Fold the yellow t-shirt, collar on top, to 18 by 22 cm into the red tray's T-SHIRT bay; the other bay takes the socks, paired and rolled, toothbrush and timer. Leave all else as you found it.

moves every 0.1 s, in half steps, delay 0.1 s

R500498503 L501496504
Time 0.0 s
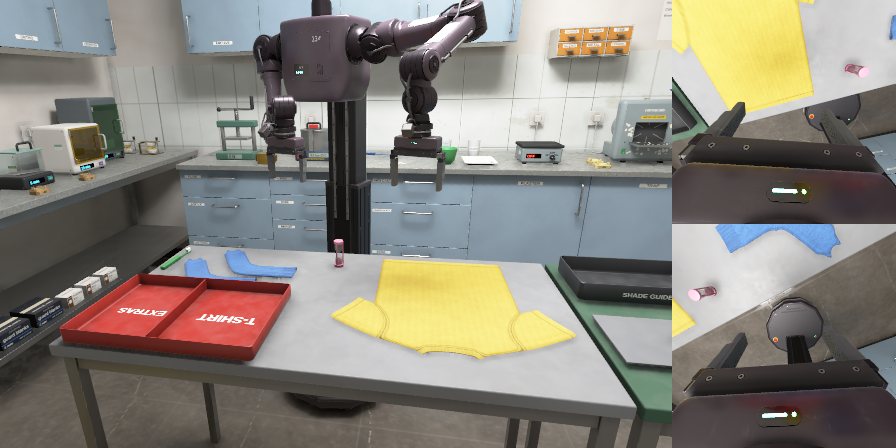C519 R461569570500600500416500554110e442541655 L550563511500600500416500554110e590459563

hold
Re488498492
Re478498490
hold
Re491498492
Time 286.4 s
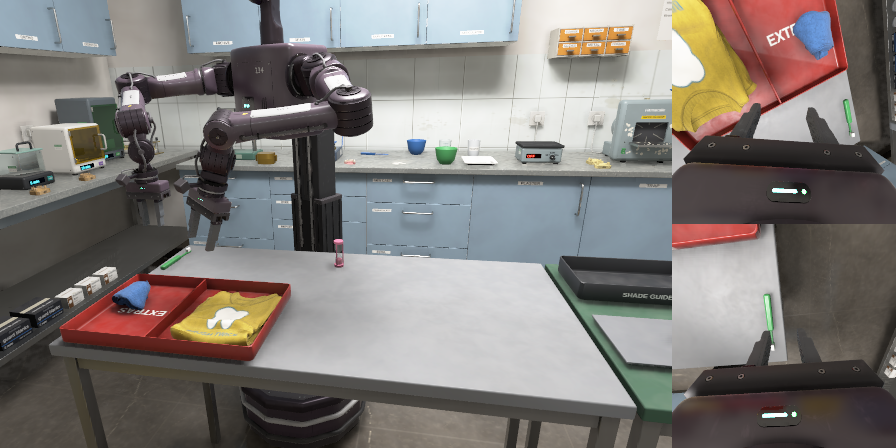C519 R364595541500600500402500520037e337500604 L418589490468595500429476567066e515511487

R508508503 L571492521492518506497
R508510503 L575494523492518506500
R508512503 L579492525492518506500
R507514502500502500500 L585492525492518506500
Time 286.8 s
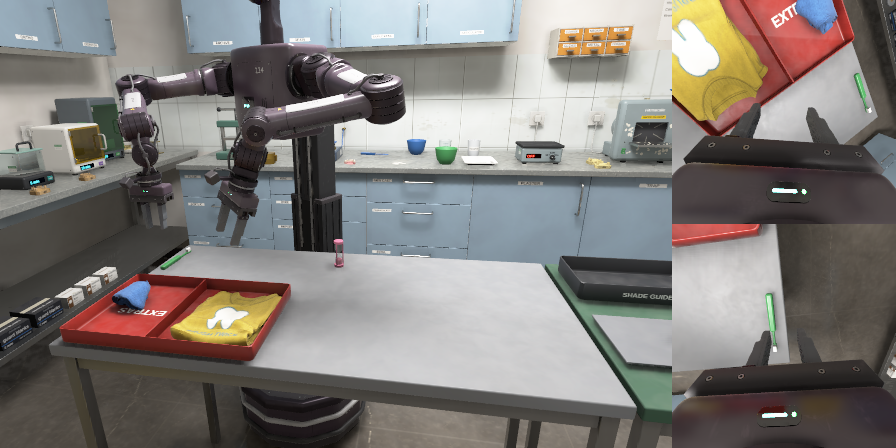C519 R366597541500600500402500520037e338501604 L434588495464593499440477577066e534503495

R508514501 L586494527492518506500
R510518502 L587494528492518506500
R508520503 L587494528492520506500
R508520503 L587494528492520506500e556430578
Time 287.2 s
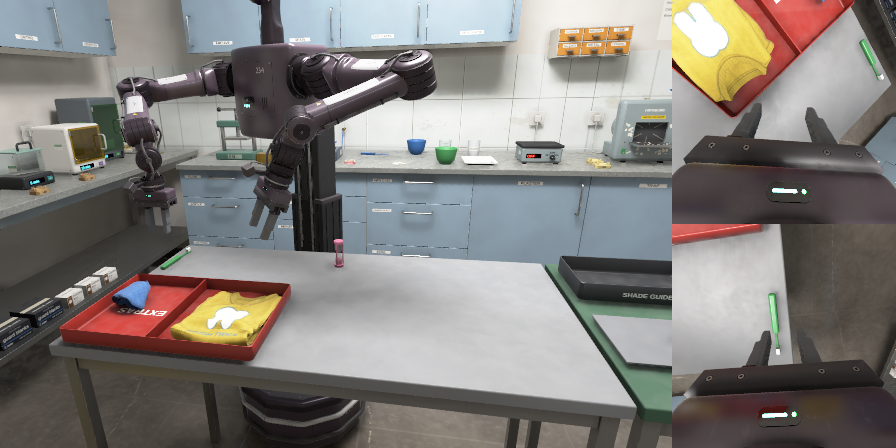C519 R368601541500600500402500521037e339504602 L453586500459591499453480586063e551488510

R508522503 L586494529491520505500e543434579
R508522503500502500500 L581494531491518508497e529436577
R508522503 L580496532492518506500
R508522503 L573498530492520506500
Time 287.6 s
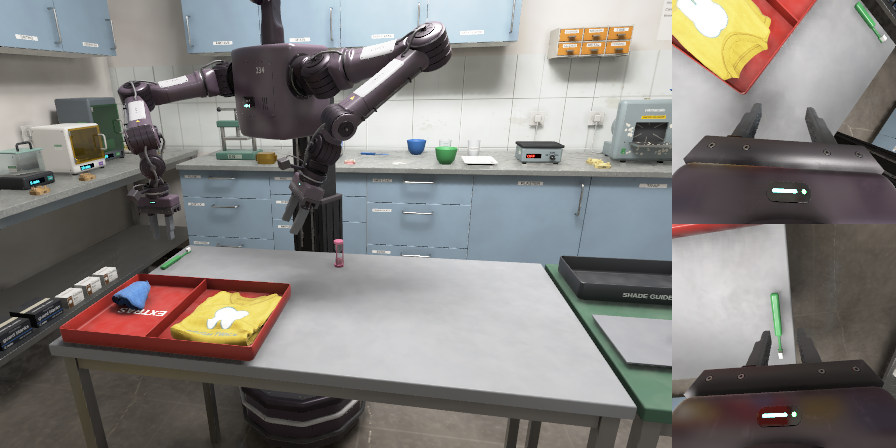C519 R369606541500600500402500522037e340506601 L470585506455589500465483592063e558476524

R507522502 L567500532492520506500
R506520500 L565502534491518505500
R507520502 L564502535490520506500
R508518503 L562506536491522508500
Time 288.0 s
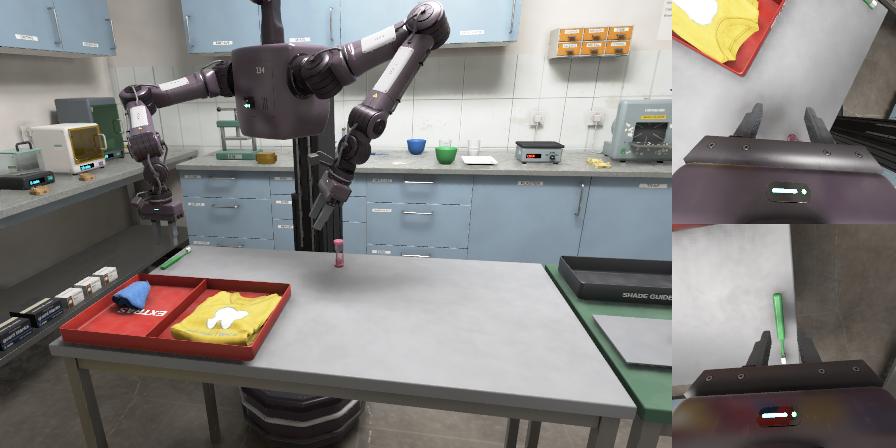C519 R371611541500600500402500522037e341510600 L487586513450587501482489598060e558462538

R505514503 L562512539491520508500
R504512502500502500500 L557514538492518506500e498490510
R504510502 L548516535492518506500e501498504
R503506503 L536516533494516505500
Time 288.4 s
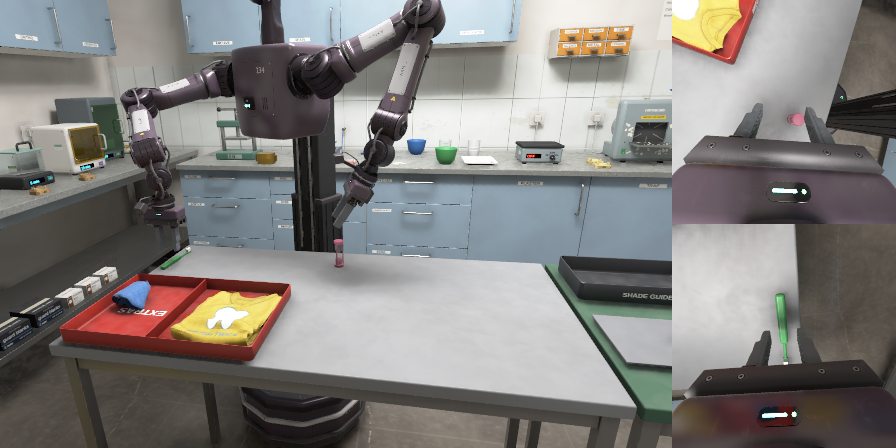C519 R373615541500600500403500523037e342512599 L500588521446584503497494600060e557459541

R501504504 L525516529495512504500
R500502503 L512518524497510503500
L505522522496508501500
L500524518496506501500
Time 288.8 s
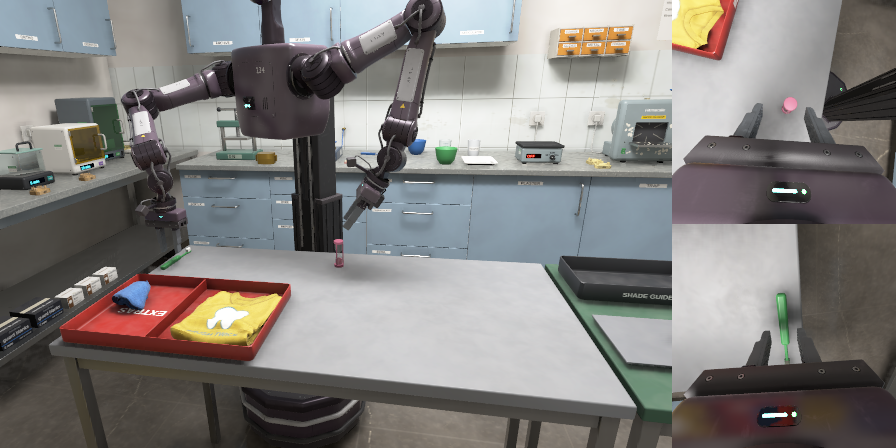C519 R373616541500600500403500523037e342512599 L505593526444582506507498600060e557461538

L501522517498504501500
L500518513498502501500
L499512508498502501500
L500506506
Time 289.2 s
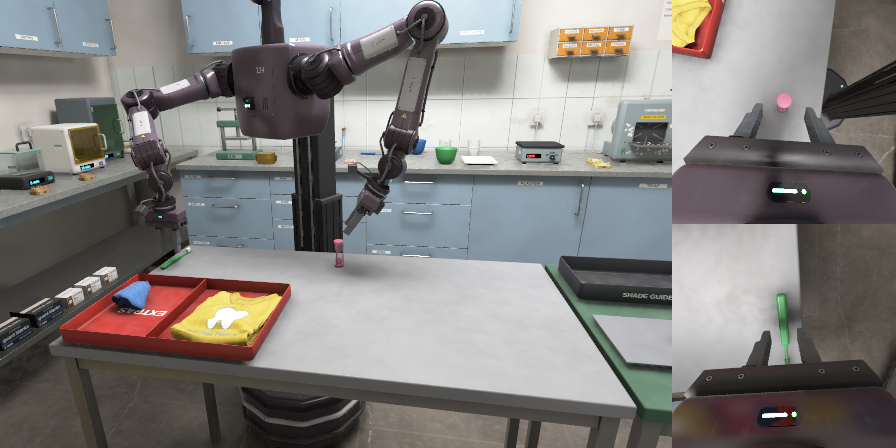C519 R373616541500600500403500523037e342512599 L505597529443582506510500600060e558465535

hold
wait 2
L500498503
hold
R498500504 L497498503
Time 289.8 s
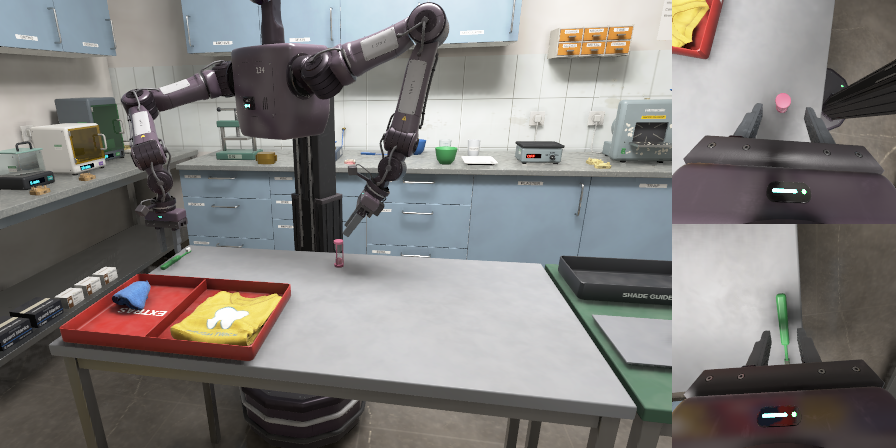C519 R373616541500600500403500523037e342512599 L505598529443582506510500599060e558465534

hold
R498498504
hold
hold
R500506503500500500497
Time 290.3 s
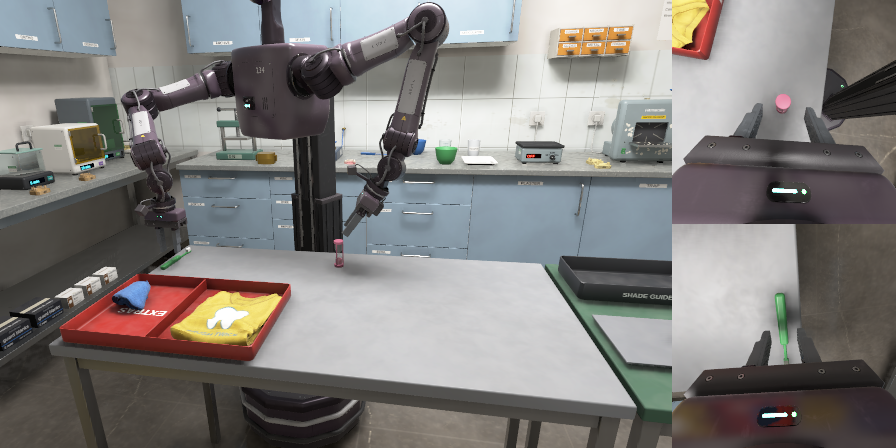C519 R373616541500600500403500523037e342512599 L505598529443582506510500599060e558465534

R500514503500500500496e503502495
R501520502e505504493
R500522500
R500526503
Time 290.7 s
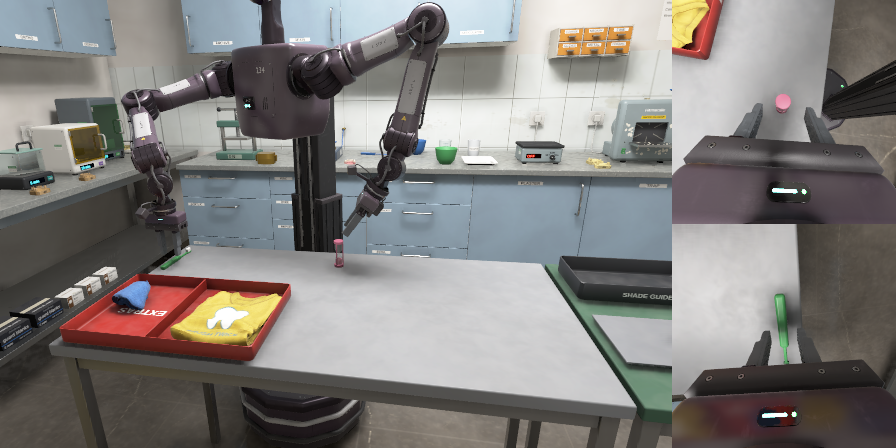C519 R373619541500600501403500523034e343513598 L505598529443582506510500599060e558465534

R501524504497500500497
R501518504
R500510503500500500500
R501504502
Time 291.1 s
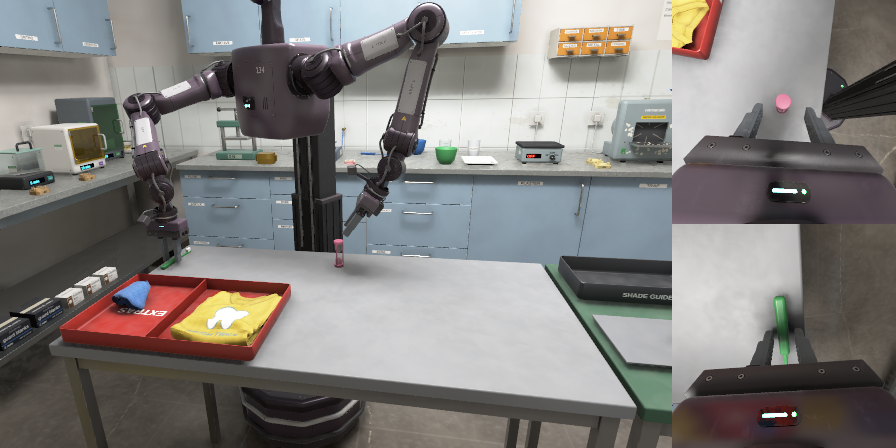C519 R373624541500600500403500523030e344516598 L505598529443582506510500599060e558465534

hold
hold
R500500503
R500500503500500500495
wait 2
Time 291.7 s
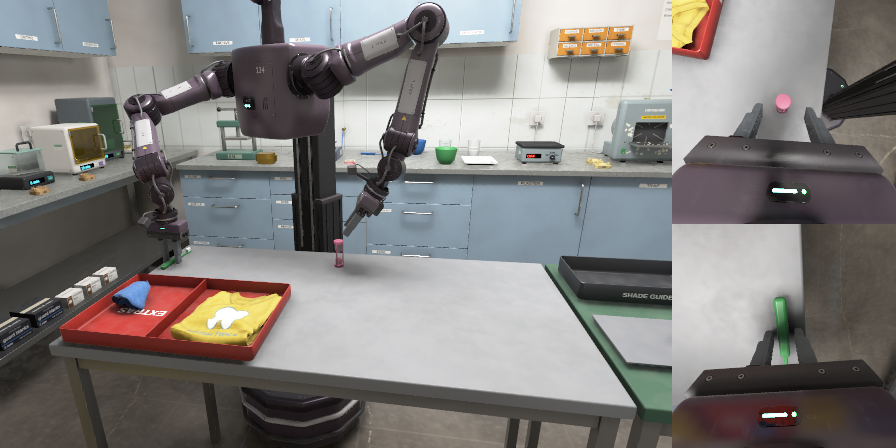C519 R373625541500600500403500523030e344516597 L505598529443582506510500599060e558465534

hold
hold
R500498503500500500495
hold
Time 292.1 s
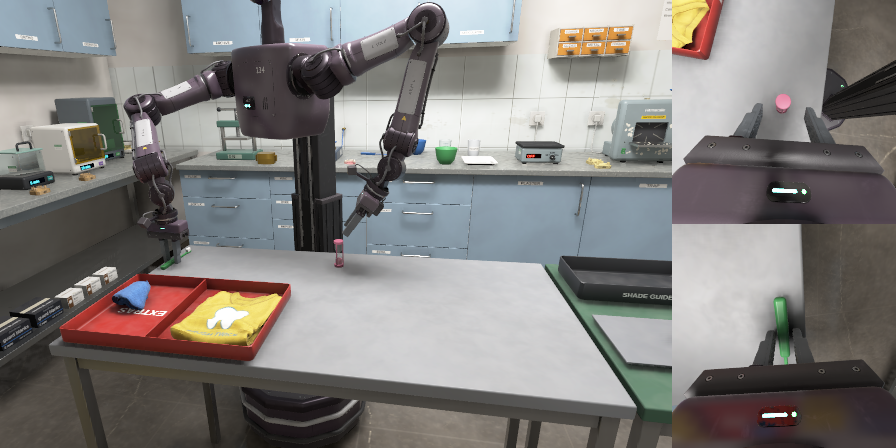C519 R373625541500600501403500523020e344516597 L505598529443582506510500599060e558465534

R498498501498500501495
hold
R500500503499500498495
hold
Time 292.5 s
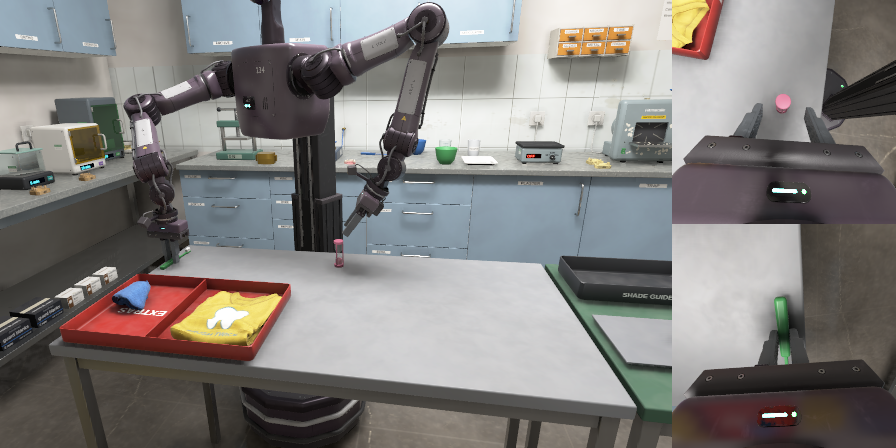C519 R373624541500600500403500523015e344516598 L505598529443582506510500599060e558465534

R500500503500500500495
hold
hold
R501492502
R501484502
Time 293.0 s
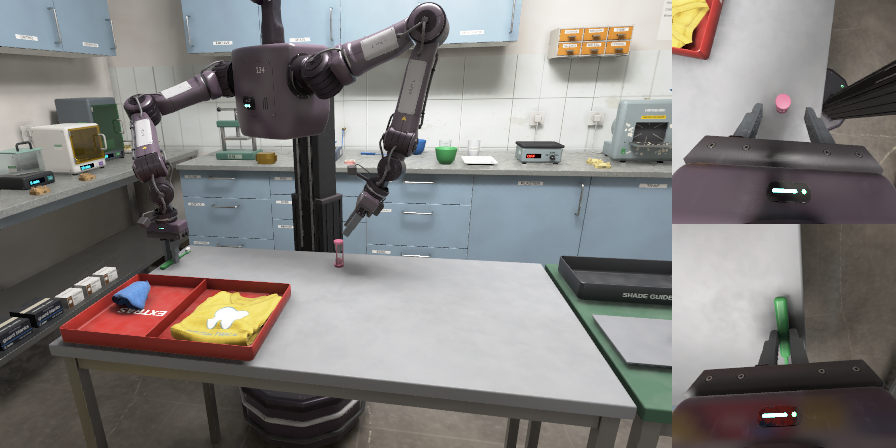C519 R373624541500600500403500523015e344516598 L505598529443582506510500599060e558465534

R500478500500498500500
R501474502500496500500
R501472502500494500500
R500474500500494500500
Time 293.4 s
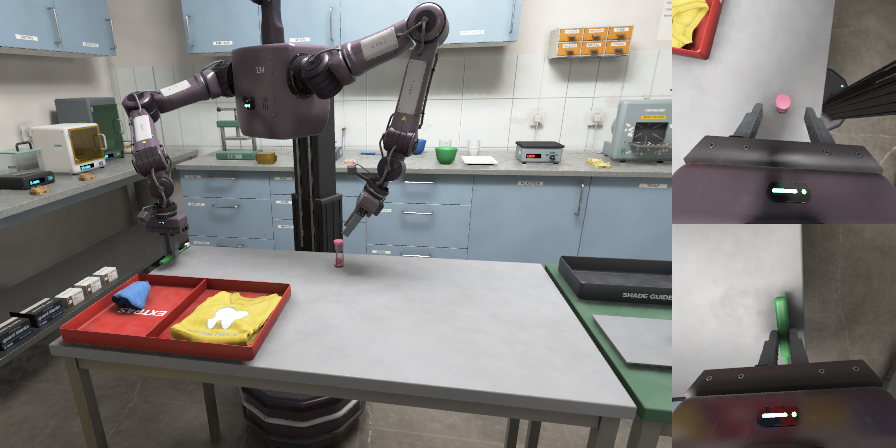C519 R373619541500600500402500520015e343513598 L505598529443582506510500599060e558465534

R503478497500492500500
R503478492500490500500
R505478488498484501500e503482485
R507478484498480501500e504478480
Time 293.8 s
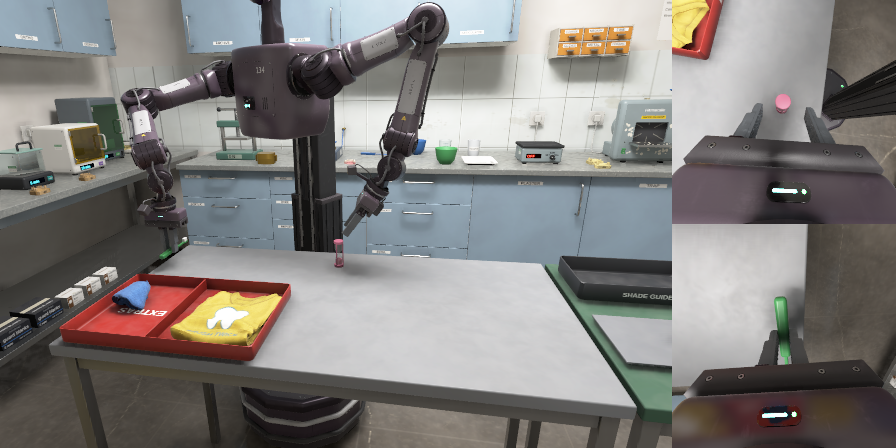C519 R374614539499600500401499511015e343510596 L505598529443582506510500599060e558465534

R509478479497476500500
R509480477497472500500
R509480471498470501500
R511482470497468503500
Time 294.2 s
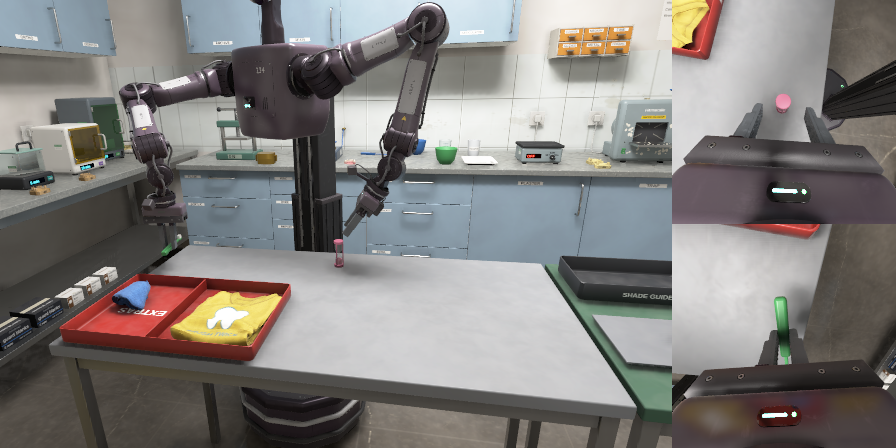C519 R376609533499600498400499490015e345507592 L505598529443582506510500599060e558465534

R511484470496468501500
R511488470497468500500
R511490470498470501500
R512492468497470503500
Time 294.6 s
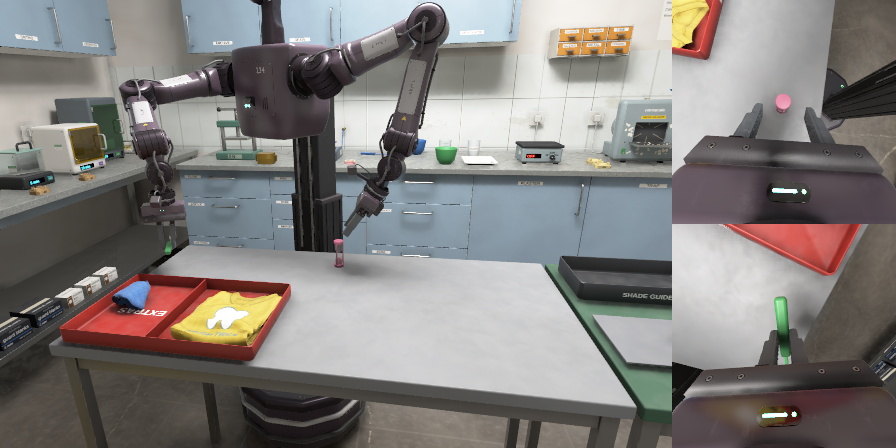C519 R378607526499600496406498466015e348504586 L505598529443582506510500599060e558465534

R513496466497470503500
R513498466497468503500
R514500464497468503500
R516500463497466503500e530490467
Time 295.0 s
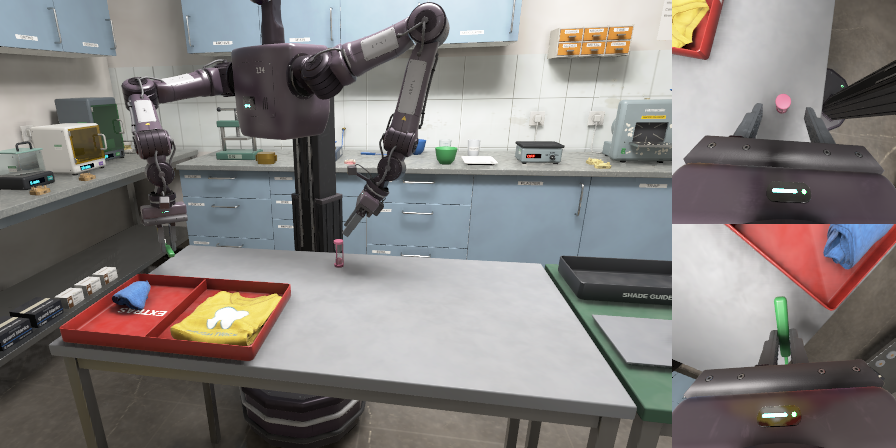C519 R381607517498600494417495445015e353503580 L505598529443582506510500599060e558465534

R517498459495466504500e534488463
R518498456495466504500
R518500456497466503500
R516500460497468503500
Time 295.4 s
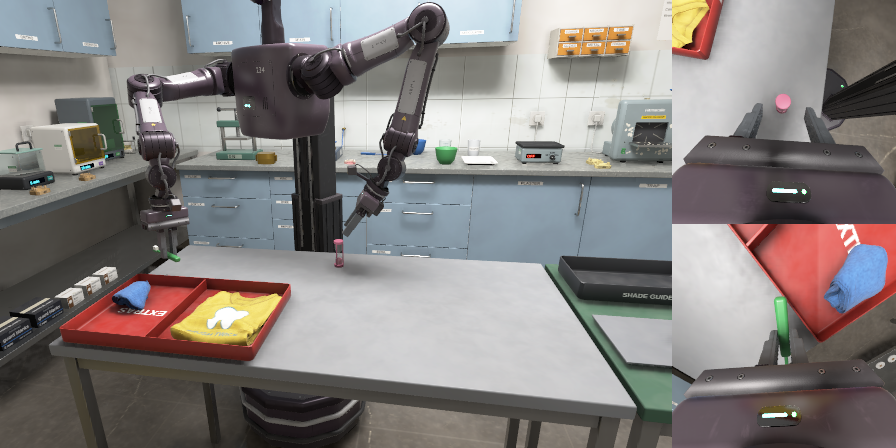C519 R385607507498600491435492425015e360502573 L505598529443582506510500599060e558465534

R514500461495470504500
R514500464497470505500
R514500470498474504500
R513500473497478503500
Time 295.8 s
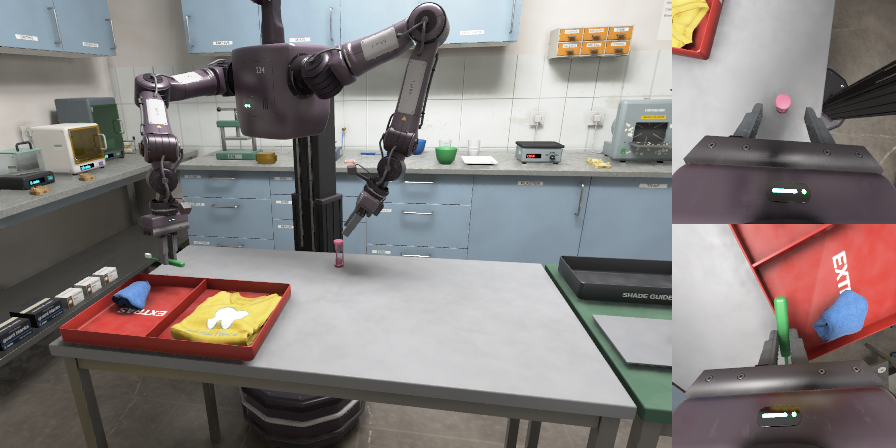C519 R389607498497599489454489412015e368501567 L505598529443582506510500599060e558465534

R510506478497482503500
R507512481498484501500
R506518482498486501500
R507520484497486503500
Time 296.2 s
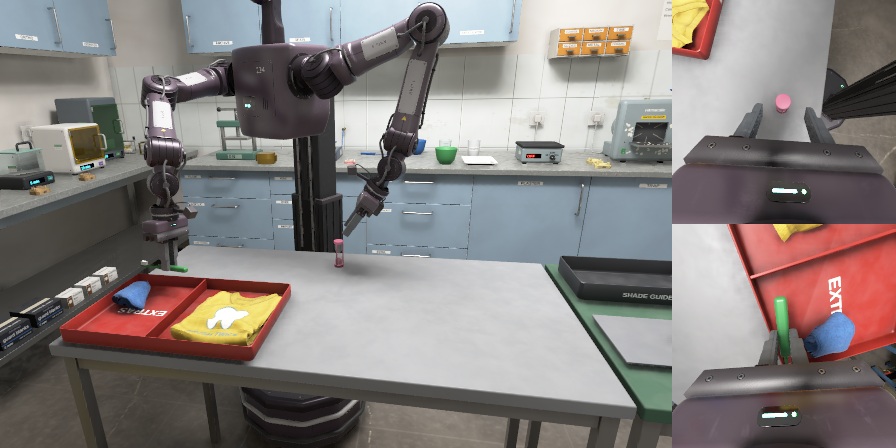C519 R391610493497599487466487407015e374504564 L505598529443582506510500599060e558465534

R507516489497490503500
R503512495498494501500
R502506499
hold
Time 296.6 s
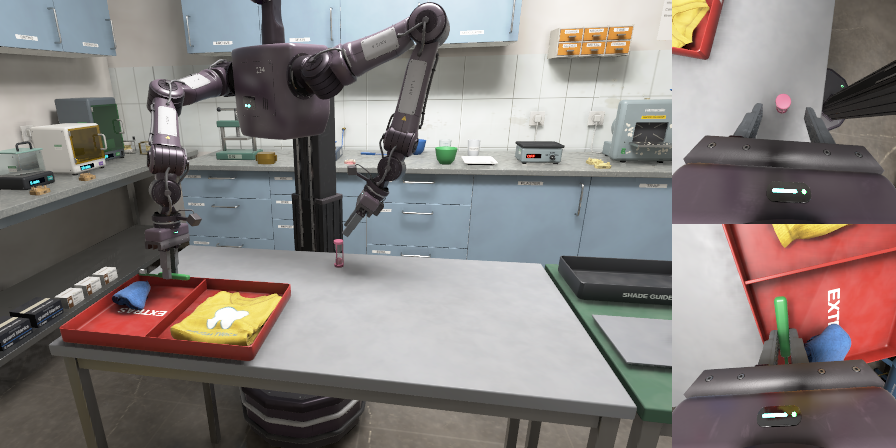C519 R392613491497599486471486405015e377506563 L505598529443582506510500599060e558465534

hold
R500506503
R498516501e514526498
R500524500e518534500
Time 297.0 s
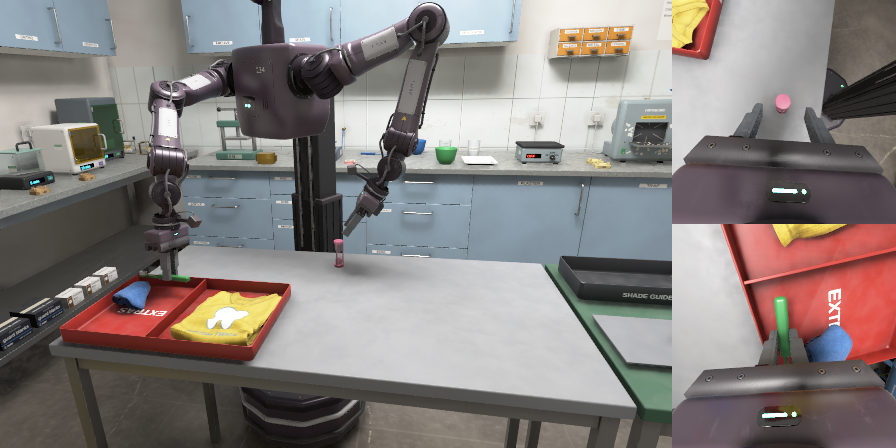C519 R391615491497599486471486405015e378509563 L505598529443582506510500599060e558465534

R501526502e521530497
R500524500
R498520501
R500516503
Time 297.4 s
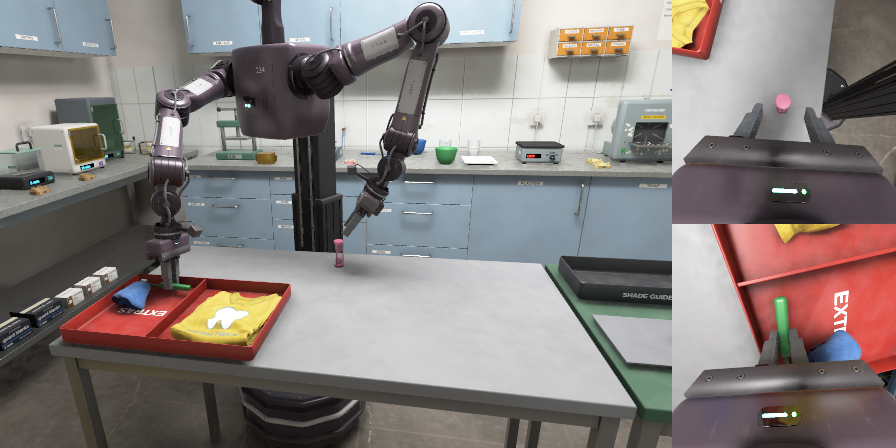C519 R392621490497599486471486405015e382514563 L505598529443582506510500599060e558465534

R500510503
R501508504
R500504503e511516501
R500502503
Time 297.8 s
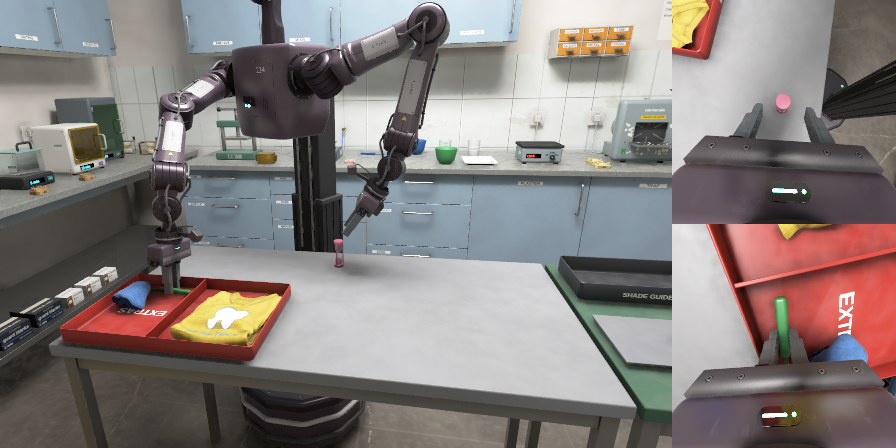C519 R392623490497599486471486405015e384516563 L505598529443582506510500599060e558465534

hold
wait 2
R500502506500500500510
R500502506500500500509
hold
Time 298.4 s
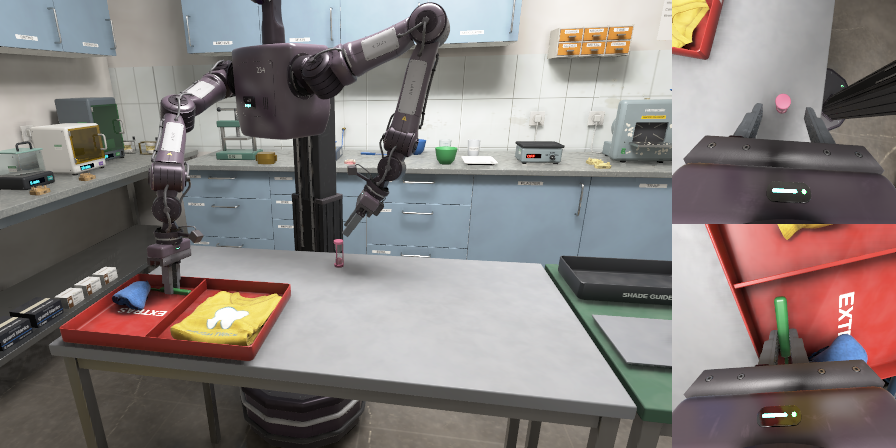C519 R392623490496599486471486405015e384517563 L505598529443582506510500599060e558465534

hold
hold
hold
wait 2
R500490503
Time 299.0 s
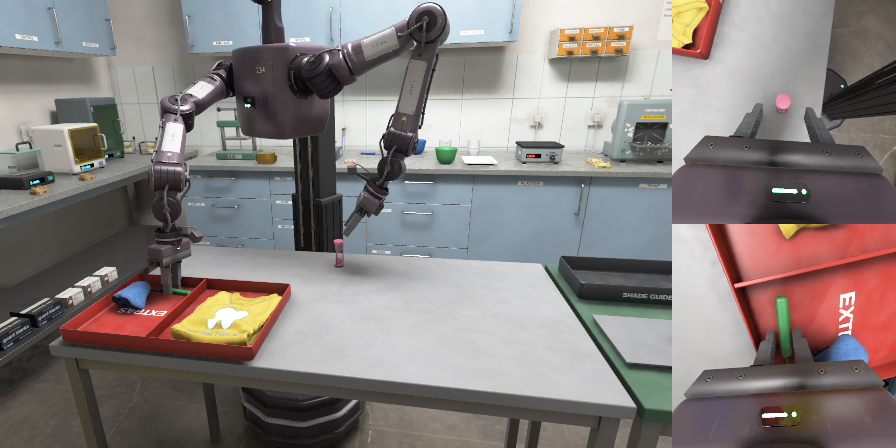C519 R391623490497599486471486405024e384517563 L505598529443582506510500599060e558465534

R500478503 L500498503500500500497
R498468504
R498462504
R501458504
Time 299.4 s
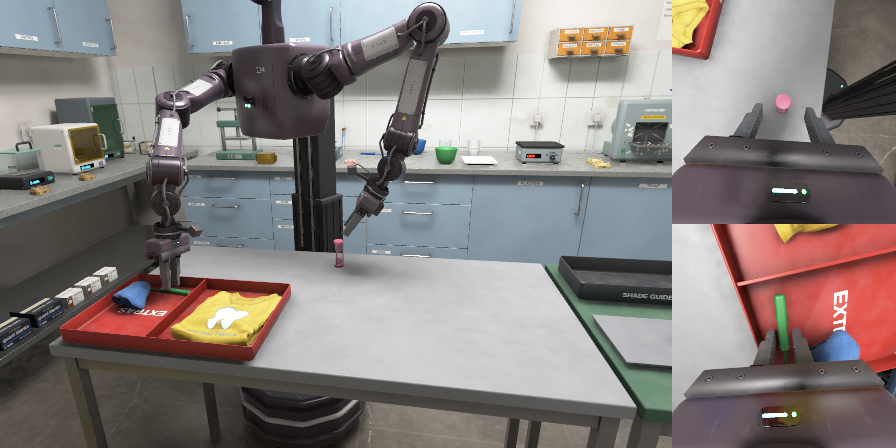C519 R391618490497599486471486405024e380513564 L505598529443582506510500599057e558465534

R501458504500500500504 L500500503
R498460507
R493460511500504497508
R489458518500508497500
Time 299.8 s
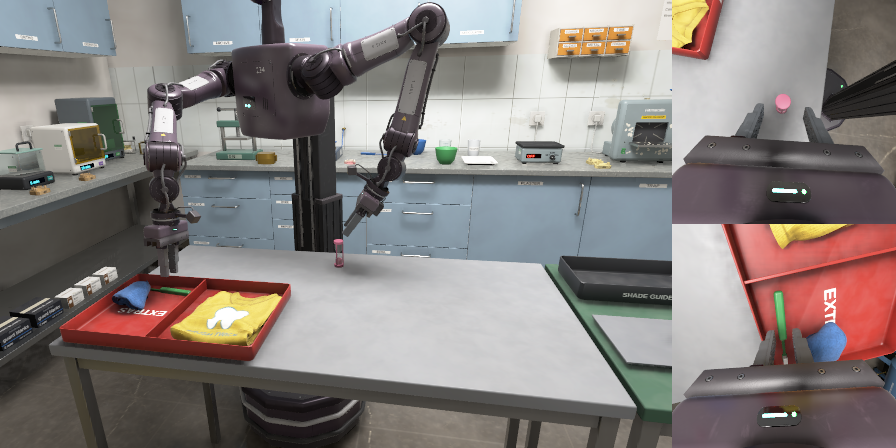C519 R391609491497599486470486406032e374507565 L505598529443582506510500599057e558465534

R484458524502510499504 L498498504500500500497
R481458530502512499500 L498500504
R479460531500514497504 L497504503
R479464534500514497500 L494508502
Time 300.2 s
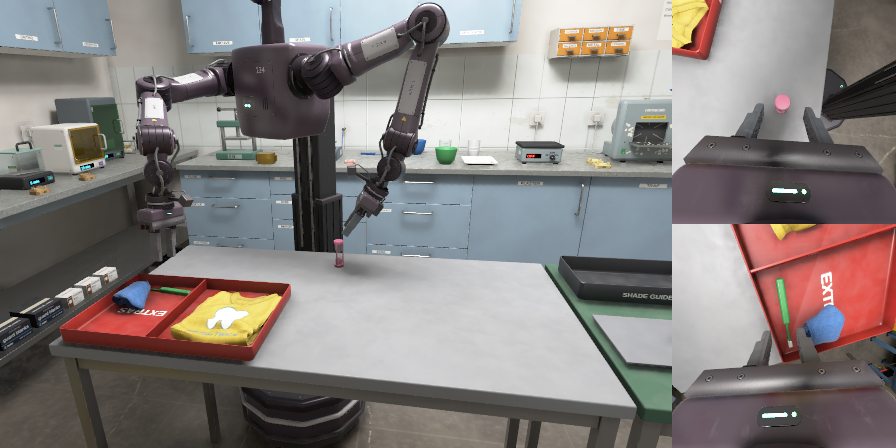C519 R387600496497599487461487409040e365502569 L504598530443582506510500599054e558466534

R476466536502514499504 L493510504499500498497
R474468541503516497500 L491514502
R471470546502518496503 L490516503
R466470553500520497500e456484540 L488518505
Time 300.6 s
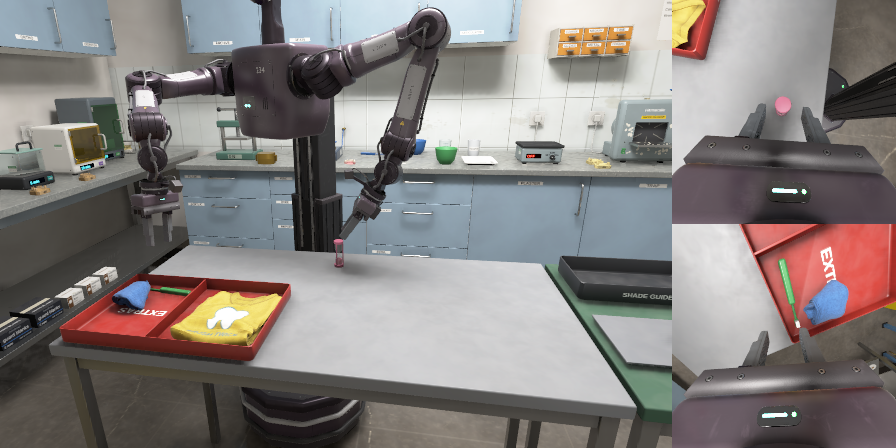C519 R381593505498599488450489414047e355499577 L502602530443582506510500599051e559470531

R461472562502524499503e455482546 L485518505
R459472566502526496500e455486555 L487518503
R459472569502526496504e455488562 L487518503500500500497
R459476569502524496500e462490557 L487518503
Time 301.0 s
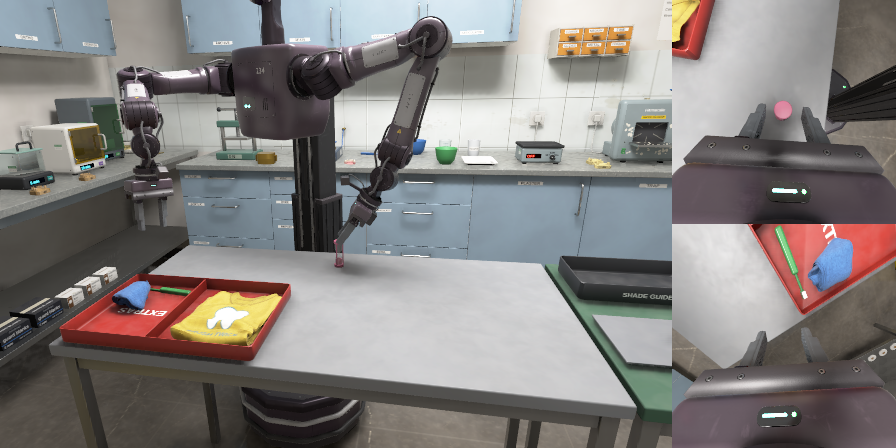C519 R372586519498599490434491426054e344495590 L499606530443582506510500599051e559475527

R461480565503522497503 L490518503e490522469
R464482557502520499500 L490514503e488516468
R471484549502518499503e480486544 L491510502e490516477
R480488538502514499500e488486532 L494508502e493512482
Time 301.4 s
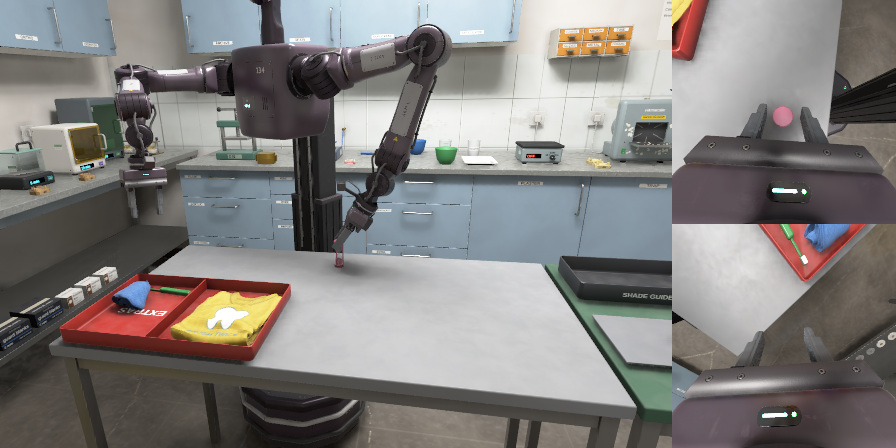C519 R364582531498600491423493437060e338493602 L497609530443582506510500599048e557479521

R487492524502508499500e493492519 L497504503e493508485
R495496512 L498502501
hold
R500500503 L500498503500500500497
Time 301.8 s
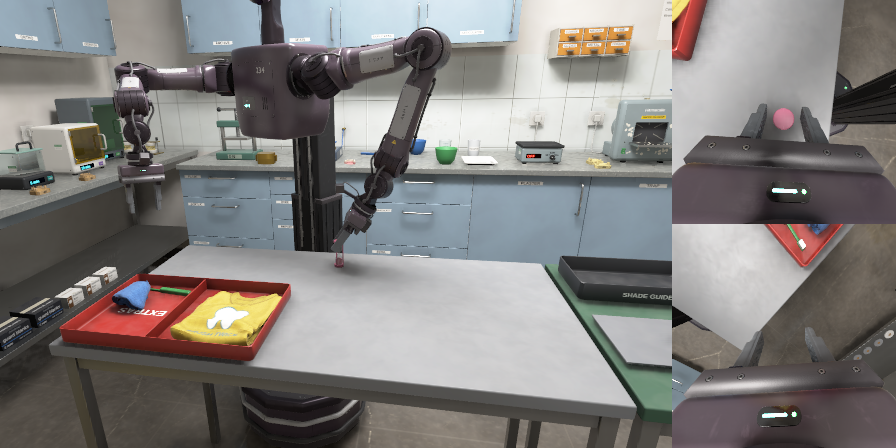C519 R362582534498600492420493440060e337491605 L496610530443582506510500599048e556480519

hold
hold
hold
hold
hold
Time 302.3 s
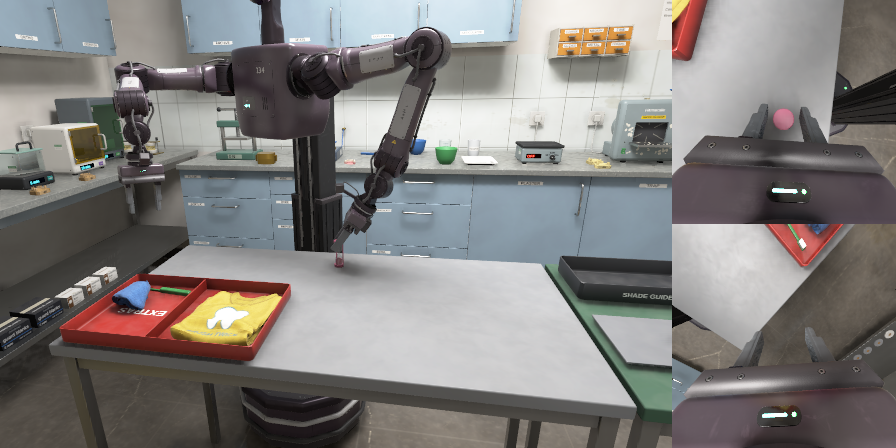C519 R362582534498600492421494440060e337491605 L496610530443582506510500599045e556480519

L500500503
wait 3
L500498503500500500497
L500498500
Le495498491
hold
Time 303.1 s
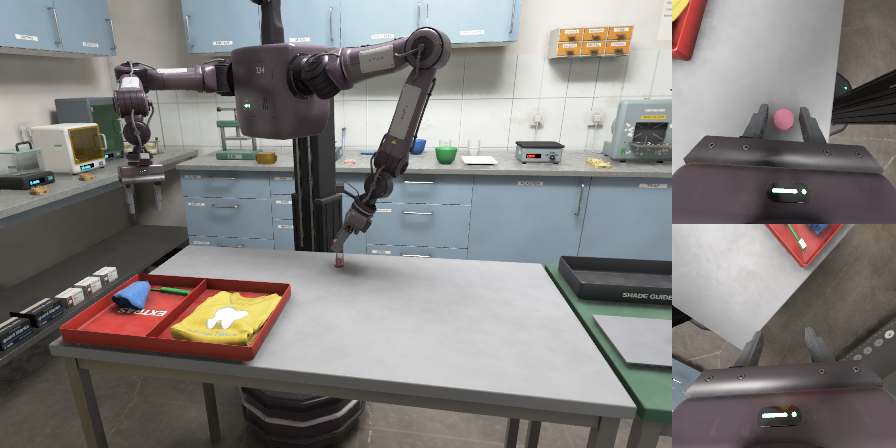C519 R362582534498600492421493440060e337492605 L497610530443582506510499599042e555480518

L500500503499500498497
hold
L500498503498500501497
hold
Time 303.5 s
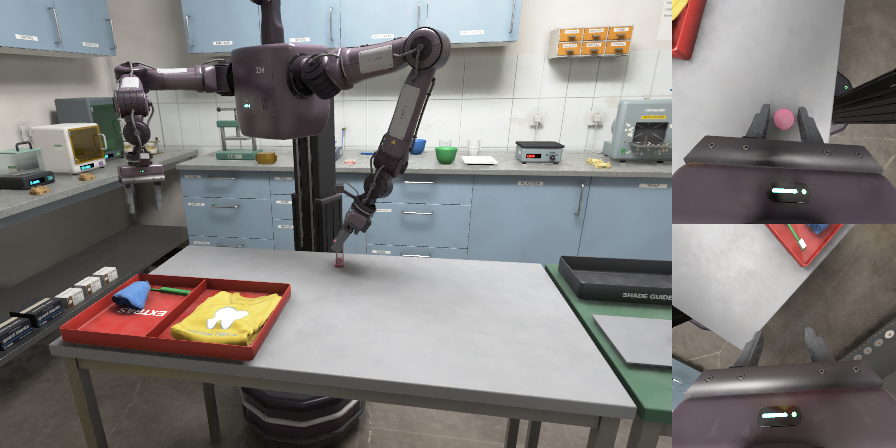C519 R362582534498600492421494440060e337492605 L496610530443582506510500599036e555480518

L500500503500500500497
hold
L498498501500500500497
L500498503
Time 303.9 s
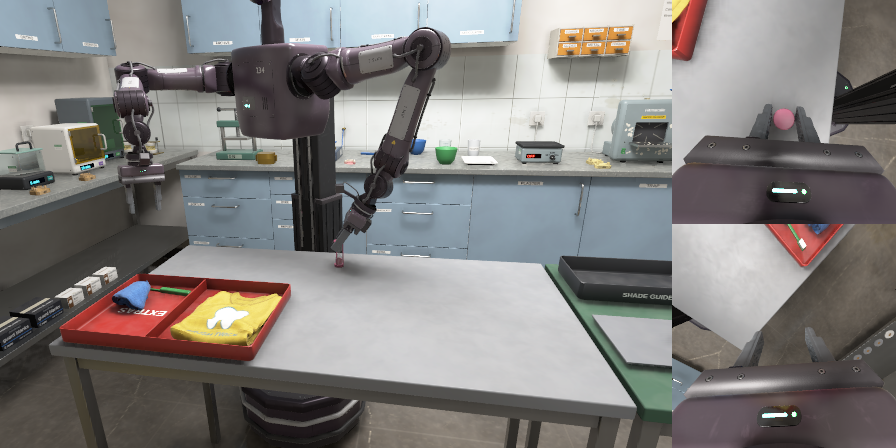C519 R362582534498600492421494440060e337492605 L496610530443582506510500599030e555480518

hold
L500500503500500500497
hold
L500498503500500500497
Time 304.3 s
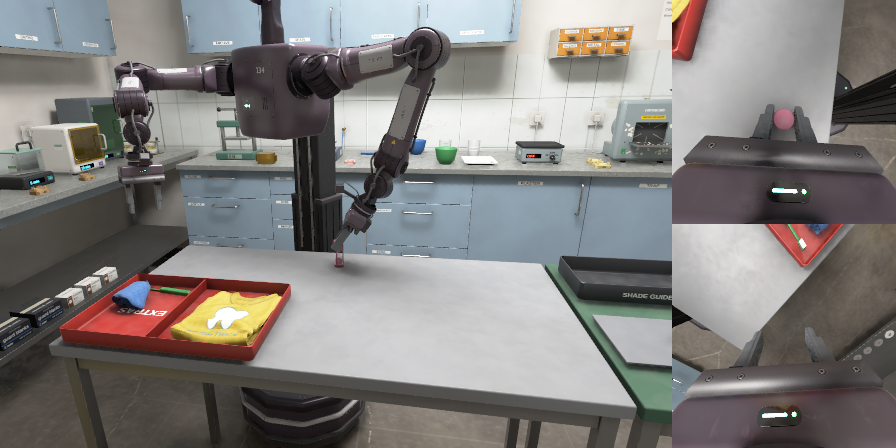C519 R362582534498600492421494440060e337491605 L496610530443582506510500599027e555480518

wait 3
L500492503
L498484501
L498478501
L497474503
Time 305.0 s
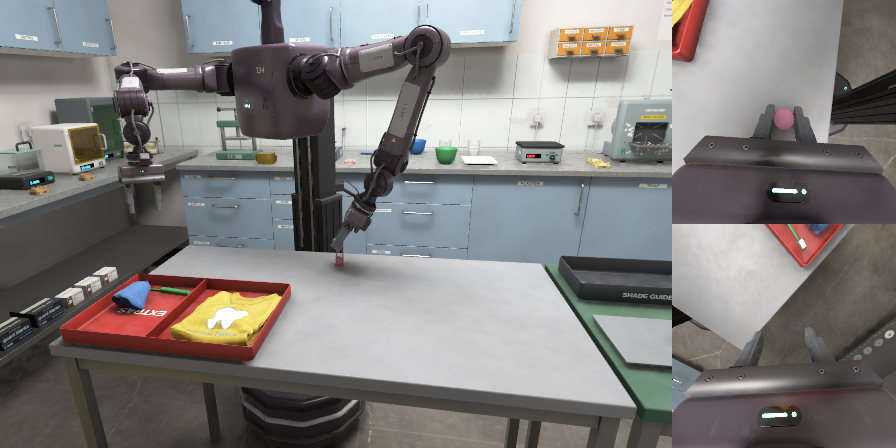C519 R362582534498600492421494440060e337492605 L496608530443582506510500599027e556477520

L497474503
L496474501
L493478501
L487480498
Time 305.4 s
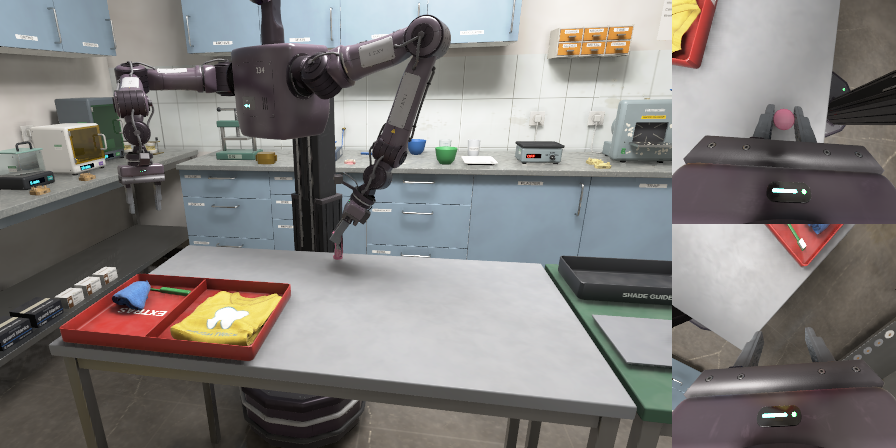C519 R362582534498600492421494440060e337492605 L496603530443582506510500599027e556473523

L482480494
L474478491
L468480488
L466480485e503502510
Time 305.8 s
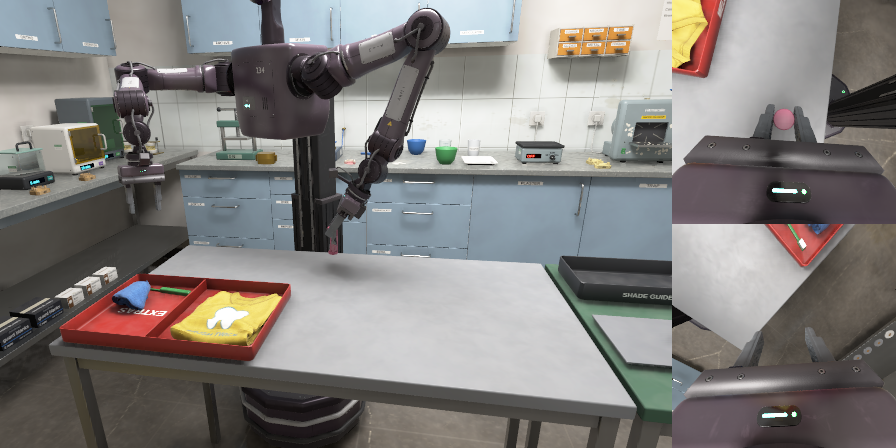C519 R362582534498600492421494440060e337492605 L491598527443582506510500599027e556469525

L460482481
L456482480
L453484479
L452486478
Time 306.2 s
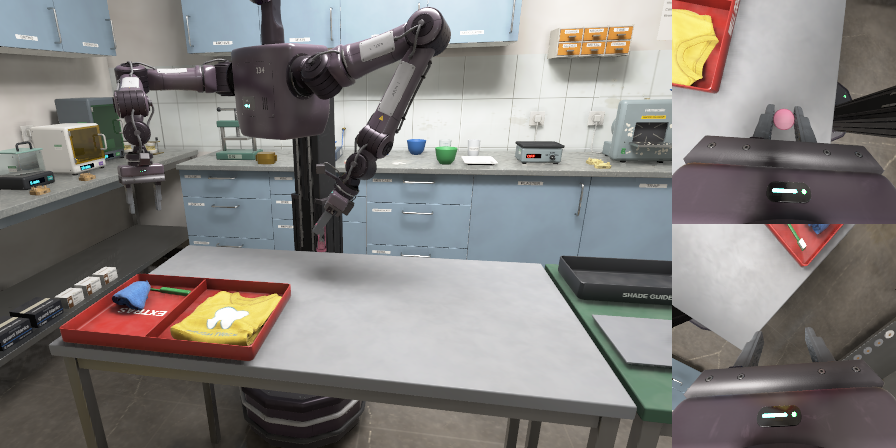C519 R362582534498600492421494440060e337492605 L482594523443582506510500599027e557471525

L451486476
L451488476
L449492478
L449494478
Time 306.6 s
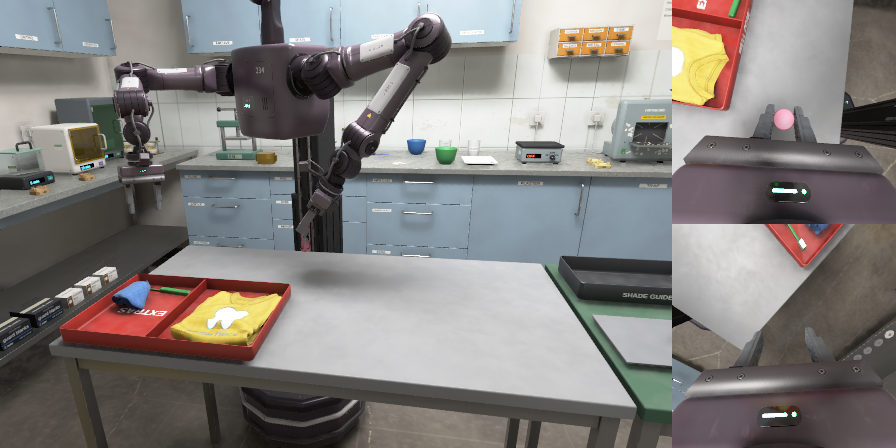C519 R362582534498600492421494440060e337492605 L470592517443582506510500599027e556476521

L451498476
L449498475
L444498471
L439498468
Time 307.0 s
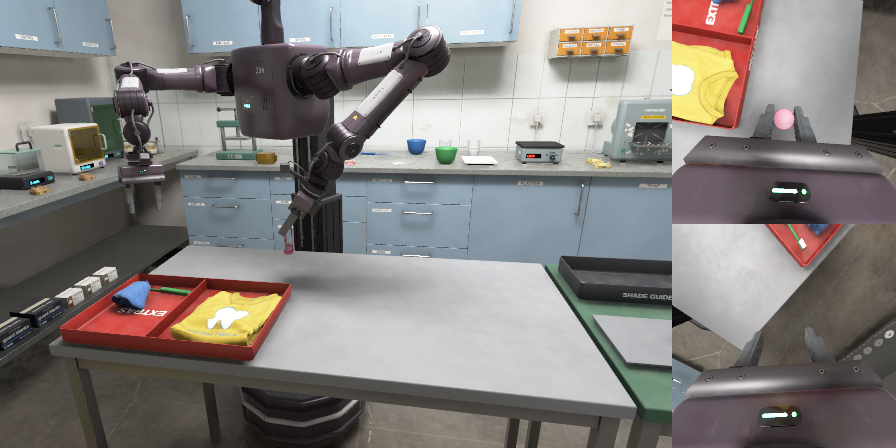C519 R362582534498600492421493440060e337492605 L459592511443582506510499599027e553484514

L436500468
L433500468
L430498465
L429496463
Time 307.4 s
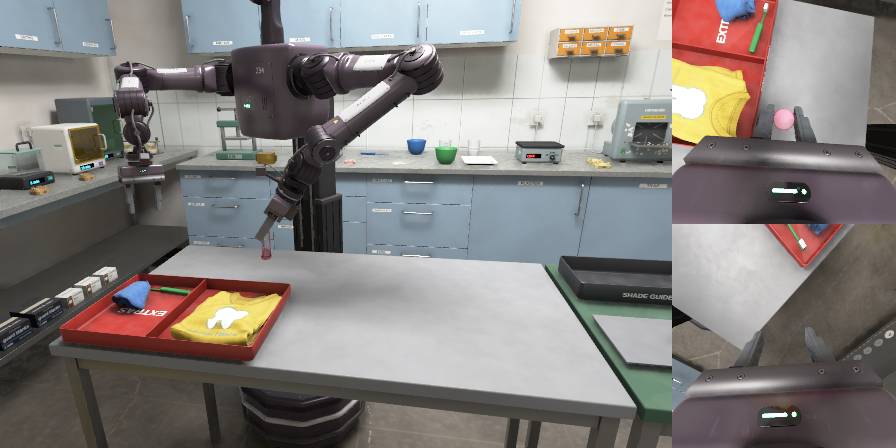C519 R362582534498600492421494440060e337491605 L444592503443582506510499599027e546495504

L429498463
L429498463
L430498465e439534460
L430498465
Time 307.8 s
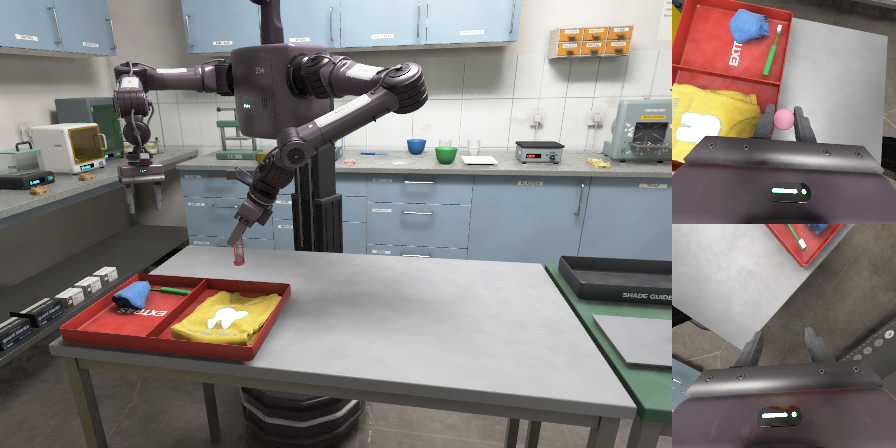C519 R362582534498600492421493440060e337492605 L428592494443582506510499599027e534504495

L435498466
L438498471
L441498471
L445498473
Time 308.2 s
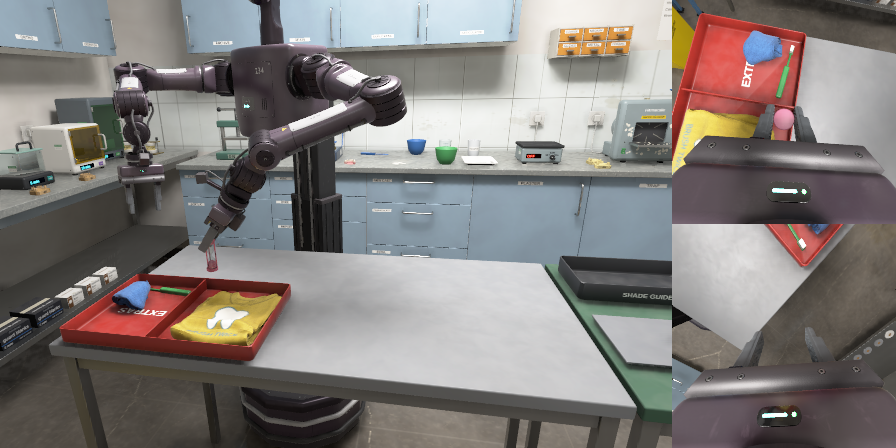C519 R362582534498600492421494440060e337492605 L413592486443582506510499599027e522509489

L454498476
L458498481
L463500484
L466502485
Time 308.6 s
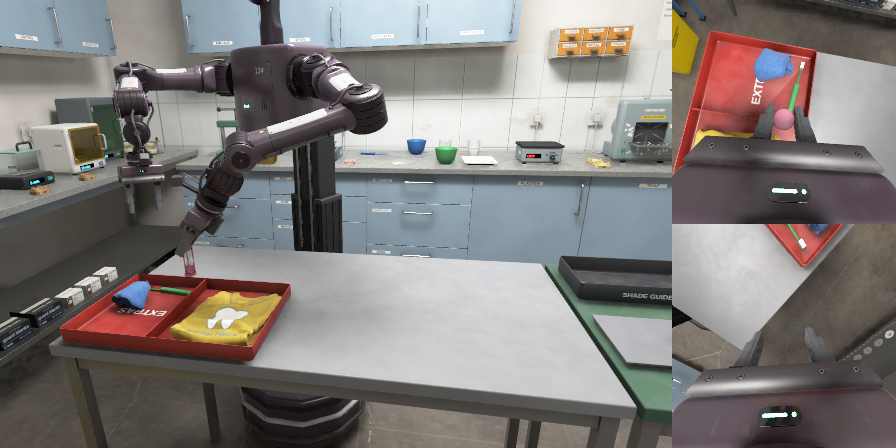C519 R362582534498600492421494440060e337492605 L403592480443582506510499599027e513512487

L466506485
L469512485
L474514488
L477516491
